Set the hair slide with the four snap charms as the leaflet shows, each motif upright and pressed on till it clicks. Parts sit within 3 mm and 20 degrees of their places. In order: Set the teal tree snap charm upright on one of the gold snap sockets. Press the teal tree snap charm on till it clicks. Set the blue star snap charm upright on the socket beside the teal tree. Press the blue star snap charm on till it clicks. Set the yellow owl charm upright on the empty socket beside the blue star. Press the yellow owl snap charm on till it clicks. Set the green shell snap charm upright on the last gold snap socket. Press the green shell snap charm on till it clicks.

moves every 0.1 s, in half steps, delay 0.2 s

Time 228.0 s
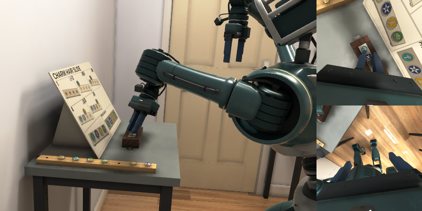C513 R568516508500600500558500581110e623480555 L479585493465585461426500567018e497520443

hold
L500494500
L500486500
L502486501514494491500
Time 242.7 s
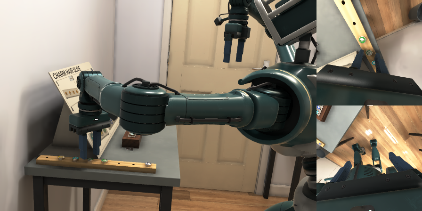C513 R568516508500600500558500581110e623480555 L454589440500600500435500424034e494533376

L500504500
L500502500
L500502500500500500466
L500500500
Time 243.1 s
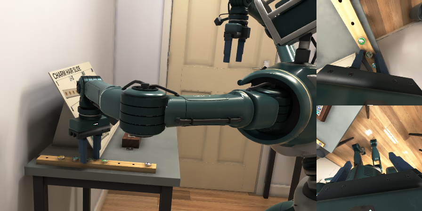C513 R568516508500600500558500581110e623480555 L455591440500600500435500424034e494534376

hold
hold
hold
hold
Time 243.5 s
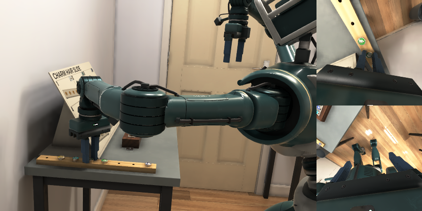C513 R568516508500600500558500581110e623480555 L455592440500600500435500424019e494534376

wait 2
L500488500
L500474503500498500500
L507458515500488500500
L514452532500472500500
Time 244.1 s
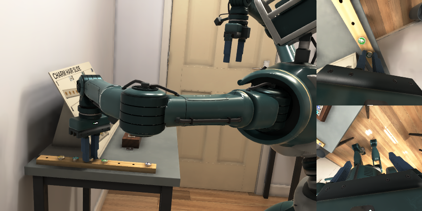C513 R568516508500600500558500581110e623480555 L454589440500600500436500424019e494533376

L523460554500452500500
L528472573500436500500
L535484588500422500500e481482563
L541494597500414500500
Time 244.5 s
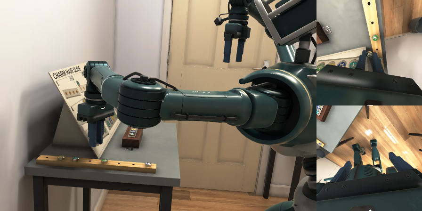C513 R568516508500600500558500581110e623480555 L459580451500600500464500407019e491530384

L541498600500410500500
L538500600501410498500
L540500601503408500500
L541502600502408501500
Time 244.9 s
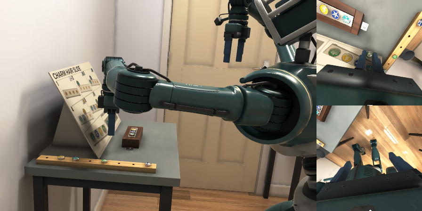C513 R568516508500600500558500581110e623480555 L467579472500600499529499404019e488528401

L541502600502410501500e505490588
L539504598502412501500e511488590
L536506586500420500500
L528508570501434498500
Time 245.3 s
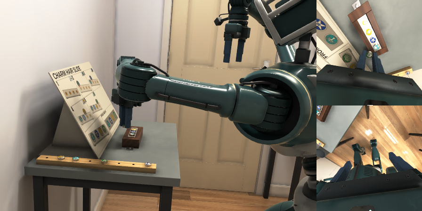C513 R568516508500600500558500581110e623480555 L476580494500600500583500444019e489526421

L519508549502456501500
L511506528502474501500
L506504512500488500500
L502502504500496500500
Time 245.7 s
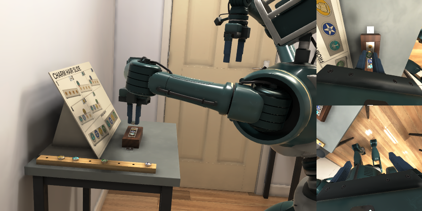C513 R568516508500600500558500581110e623480555 L480581505500600500597500477019e491526432

hold
hold
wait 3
L500506503
L500512507
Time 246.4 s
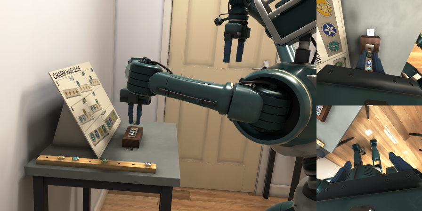C513 R568516508500600500558500581110e623480555 L481582506500600500598500479019e491527432

L501516508
L501516506
L500514503
L500512503
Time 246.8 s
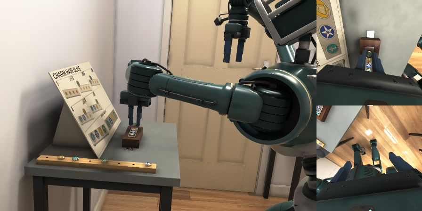C513 R568516508500600500558500581110e623480555 L481585507500600500598500479019e492528434

L499510502
L500510500
hold
hold
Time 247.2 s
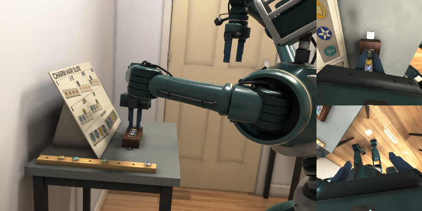C513 R568516508500600500558500581110e623480555 L481587508500600500598500479019e492529434

L500504500500500500510
L500504500500500500508
hold
hold
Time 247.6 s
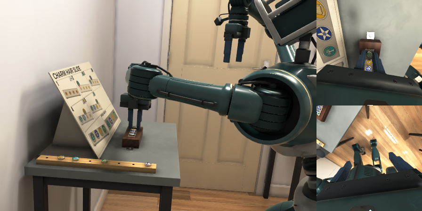C513 R568516508500600500558500581110e623480555 L481587508500600500598500479027e492529434

L500498500
L500486500
L500476500500500500486
L500480500
hold
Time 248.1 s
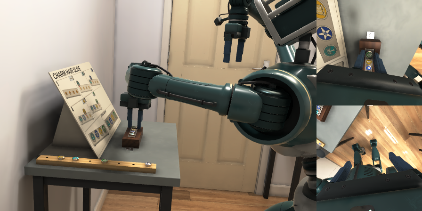C513 R568516508500600500558500581110e623480555 L481585508500600500598500479018e492528434

L500500500
hold
L500506500
L500514500
L500518500
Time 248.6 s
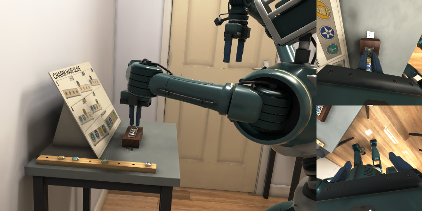C513 R568516508500600500558500581110e623480555 L481584508500600500598500479013e492528434

L500518500
L500520500
L498524499
hold
